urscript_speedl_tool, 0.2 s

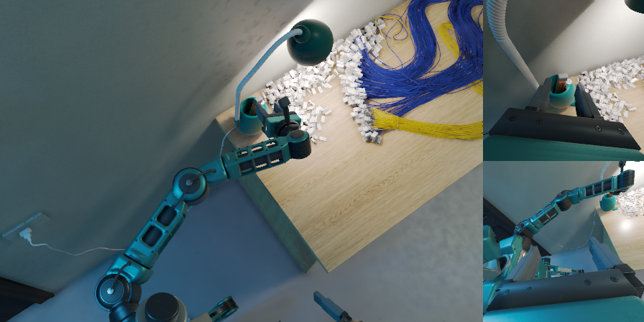R 121 1086 75, -62 44 65, 77 22 59, 94. L 72 1303 657, -34 54 77, 94 25 24, 46. Camera 1496, 0 93 36, 100 0 0

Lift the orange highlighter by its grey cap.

speedl(in_tool([0.000, 0.000, 0.001, 0.00, 0.00, 0.00]), a=5) # right
rq_move(0) # right
speedl(in_tool([-0.001, -0.003, 0.003, 0.00, 0.00, 0.00]), a=5) # left
rq_move(129) # left
